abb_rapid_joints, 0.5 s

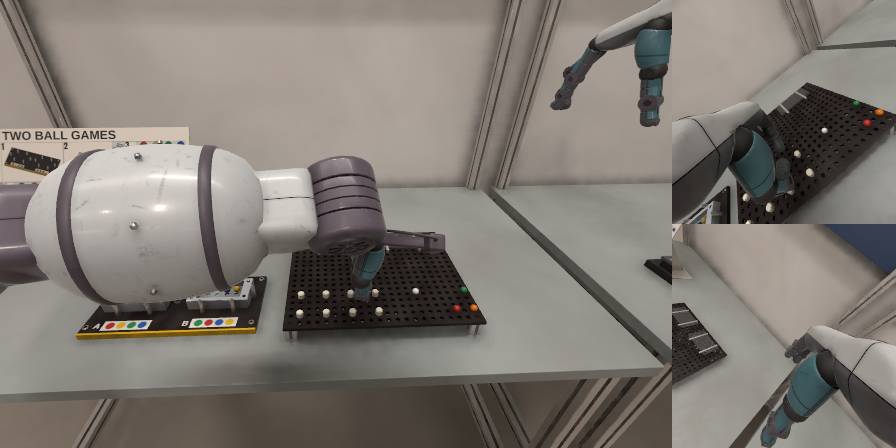R joints 54 89 19 94 89 -90 4, 602 -676 1138, 0 0 -100, 100 0 0, 119, tips 21 -14 152, 30 130 154, 6 130 155. L joints 129 13 -91 114 53 -75 74, 622 -244 877, 5 -4 -100, -84 54 -7, 5, tips 24 -40 133, 26 -77 135, 9 -54 93. Torso joints 273. Base. Head -23 31. Camera 263 -35 1244, 79 -34 -52, -39 -92 0
T_ROB_R: MoveAbsJ [54.1,89.4,18.9,94.1,89.2,-89.6,3.7], vmax, fine, tool0;
T_ROB_R: g_MoveTo 119.0;
T_ROB_R: Set_thumb [21.3,-13.6,151.9];
T_ROB_R: Set_index [29.9,129.6,153.6];
T_ROB_R: Set_middle [5.8,130.3,154.5];
T_ROB_L: MoveAbsJ [128.7,13.2,-90.7,114.3,53.0,-75.0,74.5], vmax, fine, tool0;
T_ROB_L: g_MoveTo 4.8;
T_ROB_L: Set_thumb [24.0,-40.3,133.5];
T_ROB_L: Set_index [26.4,-76.7,135.1];
T_ROB_L: Set_middle [9.0,-54.3,92.6];
Set_torso [272.5];
Set_base [0.0,0.0,0.0];
Set_head [-23.2,31.1];

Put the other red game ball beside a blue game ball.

T_ROB_R: MoveAbsJ [54.3,89.3,19.0,94.0,89.2,-89.7,3.7], vmax, fine, tool0;
T_ROB_R: Set_thumb [21.2,-13.5,151.9];
T_ROB_L: MoveAbsJ [129.1,-0.3,-90.1,108.5,54.0,-79.4,79.2], vmax, fine, tool0;
T_ROB_L: g_MoveTo 4.9;
T_ROB_L: Set_thumb [24.2,-40.1,133.5];
T_ROB_L: Set_index [26.2,-76.7,135.0];
T_ROB_L: Set_middle [9.0,-54.4,92.2];
Set_base [-0.1,0.0,0.0];
